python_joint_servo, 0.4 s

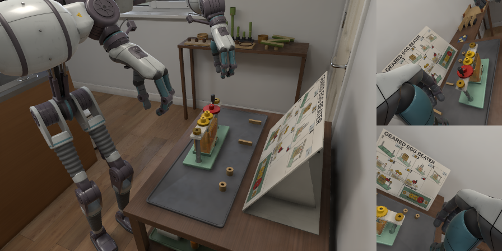R joints 110 39 -88 130 53 -88 83, 593 -13 271, 3 -1 -100, 99 13 3, 33, tips 22 31 153, 34 84 155, 9 85 154. L joints 88 96 -74 131 78 -48 15, 517 397 216, 0 0 -100, -91 41 0, 35, tips 21 -30 153, 34 -86 155, 9 -86 155. Torso joints 504. Base. Camera 1102 -402 605, -59 60 -54, 74 67 -6
right.servo_j([1.915, 0.688, -1.530, 2.266, 0.926, -1.529, 1.448])
right.gripper.move(0.033)
right.move_thumb(0.022, 0.031, 0.153)
right.move_index(0.034, 0.084, 0.155)
right.move_middle(0.009, 0.085, 0.154)
left.servo_j([1.530, 1.667, -1.299, 2.280, 1.367, -0.832, 0.271])
left.gripper.move(0.035)
left.move_thumb(0.021, -0.030, 0.153)
left.move_index(0.034, -0.086, 0.155)
left.move_middle(0.009, -0.086, 0.155)
torso.move(0.504)
base.move(0.000, 0.000, 0.000)

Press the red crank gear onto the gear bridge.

right.servo_j([1.914, 0.702, -1.531, 2.271, 0.926, -1.526, 1.440])
right.move_index(0.034, 0.085, 0.155)
left.servo_j([1.532, 1.666, -1.297, 2.282, 1.366, -0.837, 0.273])
left.gripper.move(0.036)
